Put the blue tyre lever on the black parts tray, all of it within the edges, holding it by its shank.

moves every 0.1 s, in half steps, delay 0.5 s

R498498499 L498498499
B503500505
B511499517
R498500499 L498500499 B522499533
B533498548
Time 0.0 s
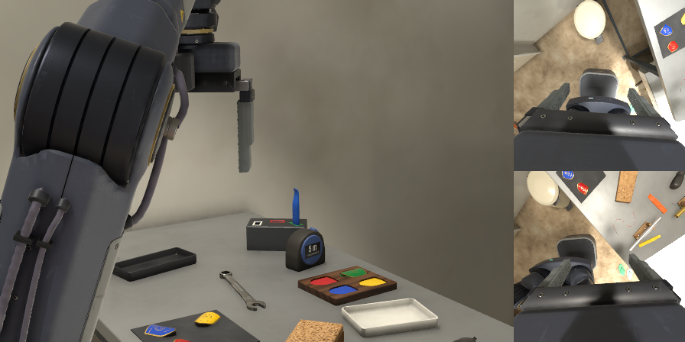C513 R481546456500600500599500487110e472519385 L399558488500600500599500487110e348522432

B541499561
B547499570
B550499574
B548499571
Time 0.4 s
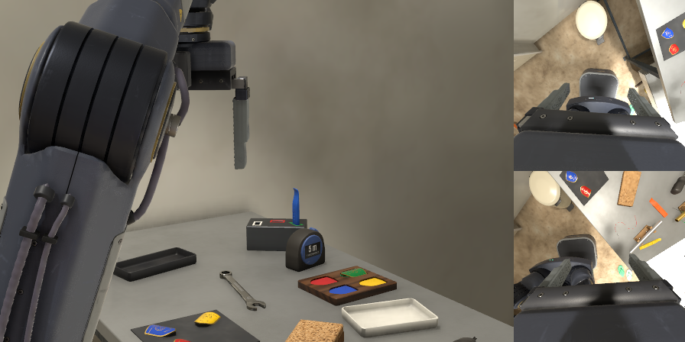C513 R479545461499600500600501490110e472519388 L397558490500600500600500490110e348522433

B546499568
B538499557
B531499546
B519499529
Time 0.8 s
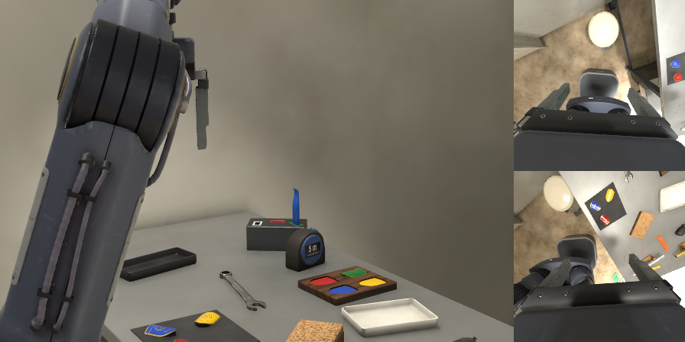C513 R465546493499600500600501508110e471519417 L379558507500600500600500508110e341522441

B508499513
hold
hold
hold
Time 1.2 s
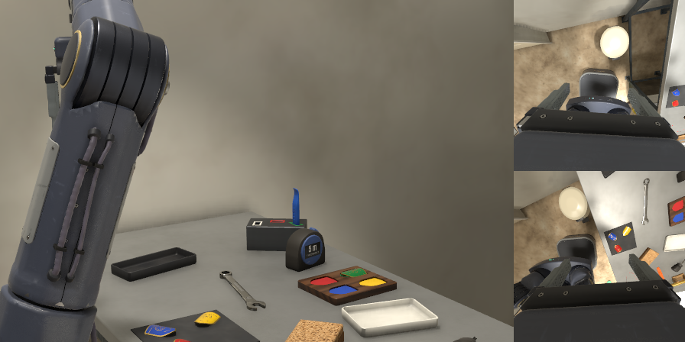C513 R445546521500600500597501526110e464519449 L358558520500600500597500526110e332521448

R501500503500502500460 L497500501
R513504515505506498460
R526508533512514495460
R541516556517522493500
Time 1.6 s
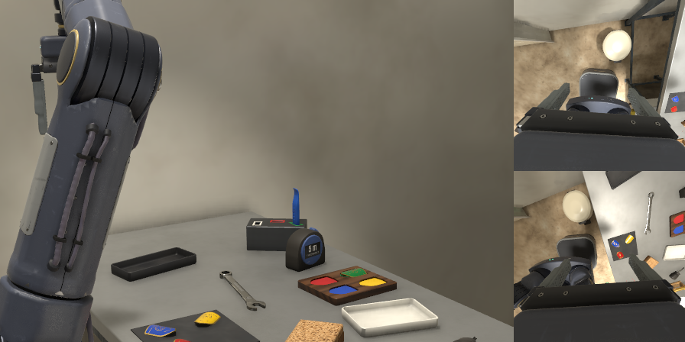C513 R441545526500600500596501529110e461519457 L353558521500600500596500529110e329521450

R555522574522528491500
R562528582523530489460
R564530583523530489460
R564534588526530488500
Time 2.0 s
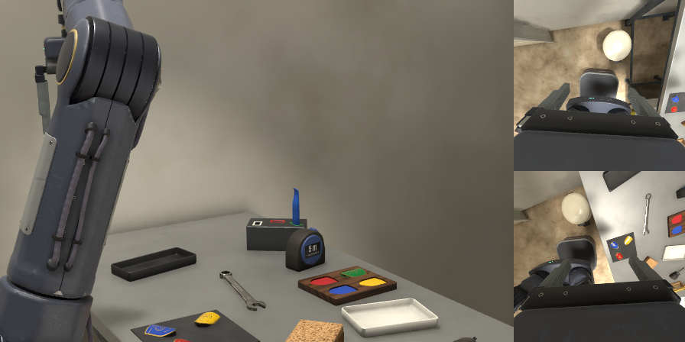C513 R442546528500600502596499527110e461519458 L353558521500600500596500529110e329522450

R567536589526532488500
R567540589526532488500
R565540588525530490500
R564542588525530490500
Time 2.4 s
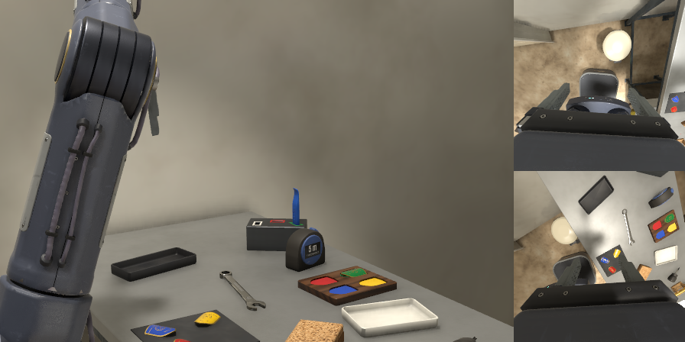C513 R453551544508599515599491507070e460519461 L353558521500600500596500529110e329522450

R565542588526530488500
R564546586526532488500
R561544580526530488500
R560546577526530488500
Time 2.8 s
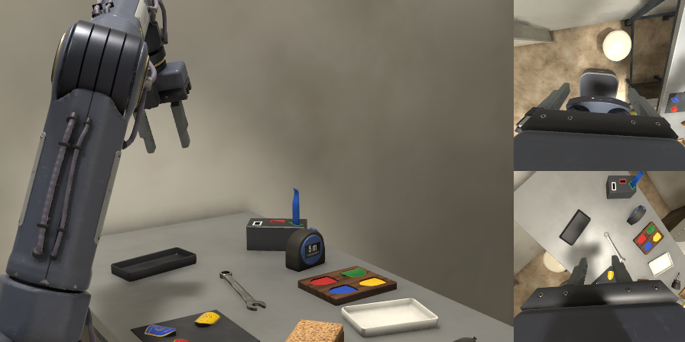C513 R467559562520594528597484483046e457520468 L353558521500600500596500529110e329521450

R561546575526532488500
R557546569525530490500
R555546565525530490500
R554544558526530488500
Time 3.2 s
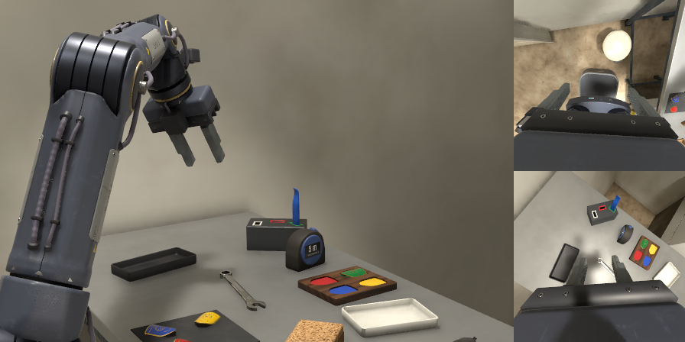C513 R480569580534587537590482460046e454523479 L353558521500600500596500529110e329521450

R551546555526532488500
R548544546526530488500
R543544539525530490500
R537540529523528489500
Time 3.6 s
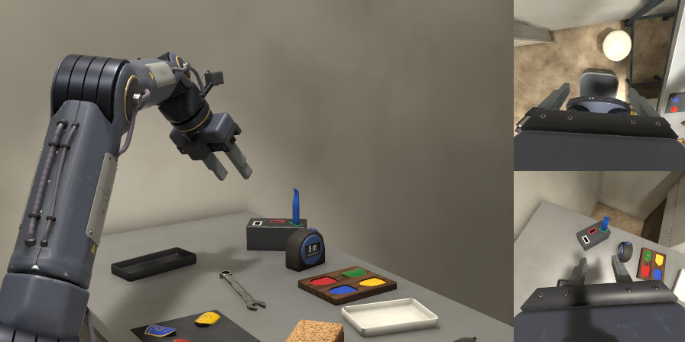C513 R491578594547578541579484441046e450529492 L353558521500600500596500529110e329521450

R530532521520524492500
R521522513515518492500
R515514505512514495500
R506506501
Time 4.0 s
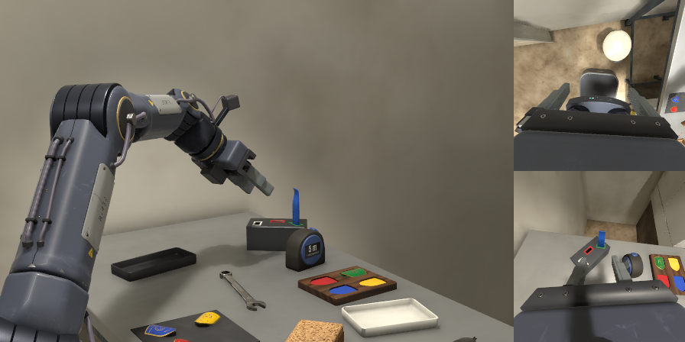C513 R503589606563566542561491421046e447539505 L353558521500600500596500529110e329521450

hold
hold
hold
hold
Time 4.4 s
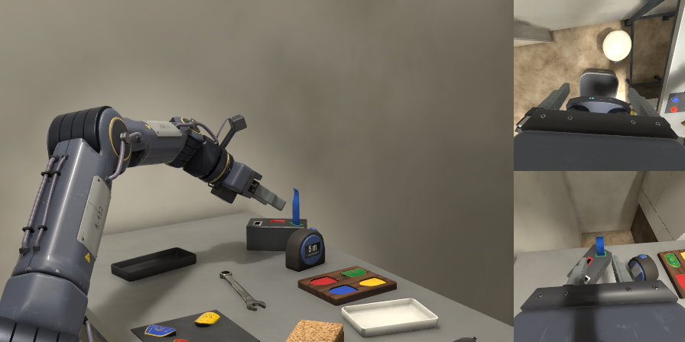C513 R509595610573557538547499412046e443548513 L353558521500600500596500529110e329521450

hold
R496496496
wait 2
R499496497
hold
R501498498
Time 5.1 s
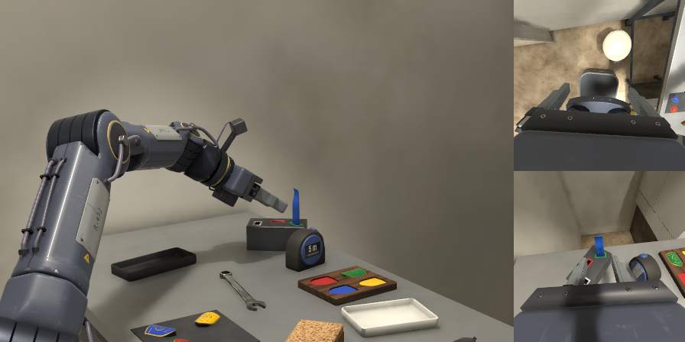C513 R509596611574556538546500411046e442549514 L353558521500600500596500529110e329521450

R516508504
R532518512
R538524514
R531520513
R522514509
R515508505
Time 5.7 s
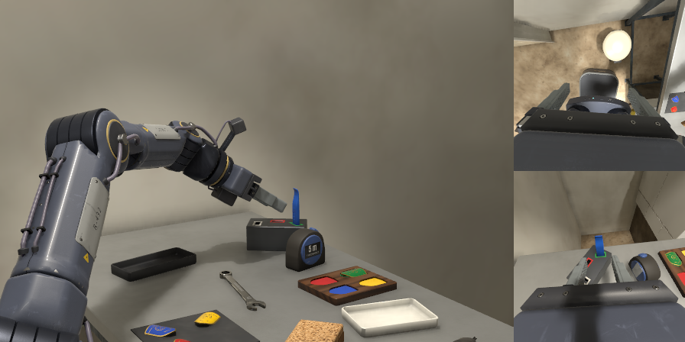C513 R509596611574556538546500411046e442549514 L353558521500600500596500529110e329521450

R506502501
R503500499
hold
R499496497500500500460
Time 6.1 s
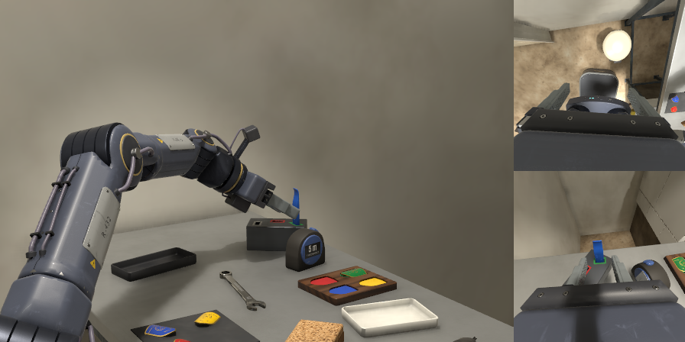C513 R516600613574556538546500411046e447555518 L353558521500600500596500529110e329521450

R499496497500500500460
R499496497500500500460
hold
R496498498501500498466
